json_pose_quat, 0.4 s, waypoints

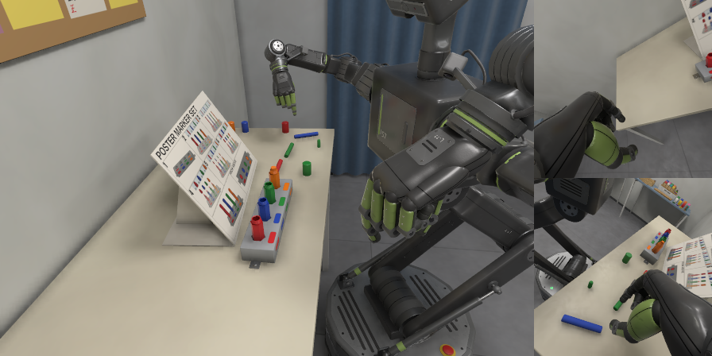R 239 -444 126, -19 2 -98, 19 98 -1, 18, tips 15 23 125, 15 70 126, 6 43 73, -10 40 66, -21 40 59. L 341 432 302, 0 -1 -100, -100 9 0, 26, tips 16 -18 124, 15 -76 125, 6 -44 74, -10 -40 66, -22 -39 60. Base. Camera 544 728 599, -13 -84 -53, -98 20 -8
{"right": {"position": [0.239, -0.444, 0.126], "rotation": [0.096, -0.095, -0.991, -0.003], "gripper": 0.018, "thumb": [0.015, 0.023, 0.125], "index": [0.015, 0.070, 0.126], "middle": [0.006, 0.043, 0.073], "ring": [-0.010, 0.040, 0.066], "little": [-0.021, 0.040, 0.059]}, "left": {"position": [0.341, 0.432, 0.302], "rotation": [0.003, 0.676, -0.737, 0.002], "gripper": 0.026, "thumb": [0.016, -0.018, 0.124], "index": [0.015, -0.076, 0.125], "middle": [0.006, -0.044, 0.074], "ring": [-0.010, -0.040, 0.066], "little": [-0.022, -0.039, 0.060]}, "base": [0.000, 0.000, 0.000]}

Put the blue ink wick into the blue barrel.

{"right": {"position": [0.233, -0.461, 0.064], "rotation": [0.173, -0.030, -0.985, 0.003], "index": [0.015, 0.070, 0.125], "little": [-0.022, 0.039, 0.059]}, "left": {"position": [0.342, 0.433, 0.302], "gripper": 0.027, "thumb": [0.015, -0.018, 0.124], "index": [0.015, -0.076, 0.126], "ring": [-0.010, -0.040, 0.065], "little": [-0.021, -0.039, 0.060]}}
